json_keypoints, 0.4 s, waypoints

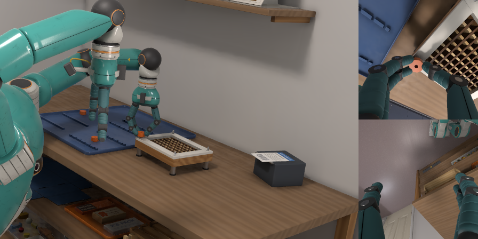R 292 -329 269, 0 0 -100, 0 100 0, 126, tips 0 -75 146, 12 74 147, -12 74 147. L 484 242 84, 0 0 -100, 90 -44 0, 15, tips 0 15 144, 12 -16 146, -12 -17 146. Base. Camera 177 -1576 637, 22 94 -26, 97 -20 11
{"right": {"points": [292.1, -328.7, 389.5, 292.2, -401.8, 269.5, 292.2, -255.7, 269.5], "thumb": [0.0, -74.9, 145.6], "index": [11.5, 73.6, 146.7], "middle": [-11.5, 73.6, 146.7]}, "left": {"points": [484.3, 241.8, 204.5, 499.4, 233.9, 84.4, 468.3, 249.1, 84.5], "thumb": [0.0, 15.0, 144.4], "index": [11.5, -16.1, 146.2], "middle": [-11.5, -17.4, 146.0]}, "base": [0.0, 0.0, 0.000]}

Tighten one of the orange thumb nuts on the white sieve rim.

{"right": {"points": [291.8, -328.7, 389.6, 291.9, -401.8, 269.6, 291.9, -255.7, 269.6]}, "left": {"points": [482.3, 238.6, 205.3, 484.1, 229.3, 85.2, 479.4, 248.7, 85.3], "thumb": [0.0, -8.6, 131.9], "index": [11.5, 4.5, 137.1], "middle": [-11.5, 2.3, 138.0]}, "base": [-0.2, 0.0, 0.000]}
